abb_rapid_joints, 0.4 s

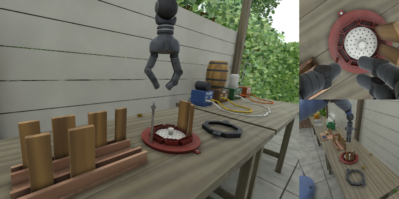R joints -6 120 -2 117 -71 21 -78, 532 -637 235, -2 -4 -100, -94 -35 3, 24, tips 0 -24 176, 15 23 178, -15 22 178. Torso joints 641. Base. Camera 409 -43 297, 27 -94 -20, -96 -29 6
MoveAbsJ [-5.8,120.1,-1.8,117.2,-70.7,21.2,-78.4], vmax, fine, tool0;
g_MoveTo 23.9;
Set_thumb [0.0,-23.8,176.1];
Set_index [15.2,22.8,177.7];
Set_middle [-15.2,22.5,177.6];
Set_torso [641.0];
Set_base [0.0,0.0,0.0];

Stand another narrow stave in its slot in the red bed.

MoveAbsJ [-19.3,122.6,11.6,116.3,-67.4,21.8,-44.1], vmax, fine, tool0;
g_MoveTo 24.1;
Set_thumb [0.0,-23.5,176.0];
Set_index [15.2,23.0,177.3];
Set_middle [-15.2,22.3,177.3];
